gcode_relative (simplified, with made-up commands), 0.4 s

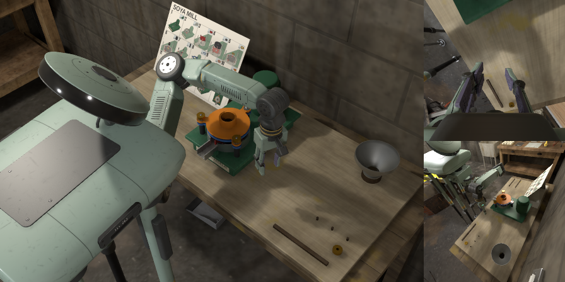R 518 -218 180, -1 0 -100, 87 -50 -1, 44. Base. Camera -312 -705 1285, 53 45 -72, 61 -79 -5

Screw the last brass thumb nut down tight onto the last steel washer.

G91 G1 X-17.3 Y-91.9 Z-26.6 A0.0 B-0.2 C17.2 S44.2
